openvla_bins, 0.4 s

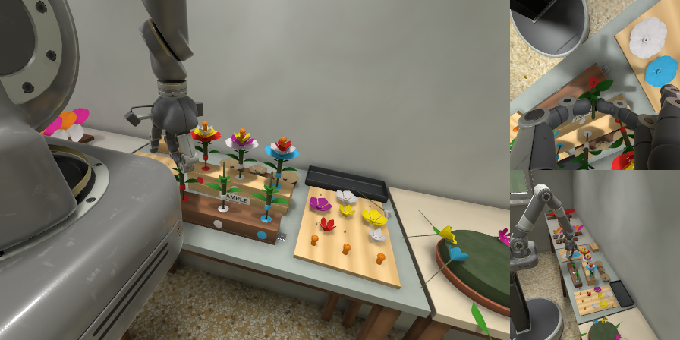R -186 -12 614, -6 86 51, -59 -44 67, 7, tips 0 -18 158, 30 115 165, 0 12 160, -30 113 166. Base. Camera 451, 8 -87 -49

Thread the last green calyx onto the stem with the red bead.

128 132 130 128 128 128 0 128 128 128 128 128 128 128 128 128 128 128 128 128 128 128
